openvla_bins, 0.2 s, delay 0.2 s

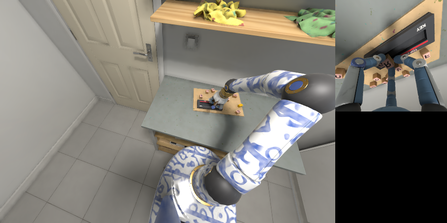R 340 -62 824, 4 27 96, -33 -91 26, 25, tips 0 -23 146, 14 8 144, -19 12 147. Base. Camera 723, 0 -53 -85

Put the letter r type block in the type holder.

128 129 130 124 128 128 19 128 128 128 128 128 128 128 128 128 128 128 128
